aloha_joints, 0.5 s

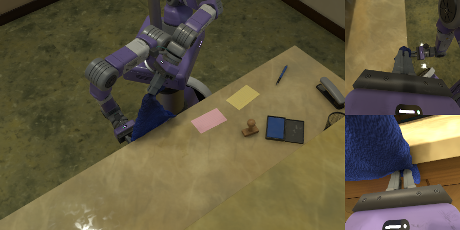R joints 111 50 -6 127 104 96 -12, 63 -539 737, 78 -60 -18, -61 -79 0, 12. L joints -46 79 72 56 132 -60 -47, 123 -473 1035, -39 -60 -70, -66 71 -24, 4. Torso joints 106. Camera 567 -1458 2199, -23 59 -77, 95 30 -5
[-0.811, 1.383, 1.261, 0.976, 2.300, -1.043, -0.813, 0.04, 1.931, 0.879, -0.103, 2.212, 1.823, 1.675, -0.202, 0.13, 0.106]

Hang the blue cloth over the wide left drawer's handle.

[-0.811, 1.385, 1.262, 0.971, 2.300, -1.045, -0.821, 0.00, 1.919, 0.875, -0.093, 2.213, 1.842, 1.664, -0.201, 0.13, 0.106]
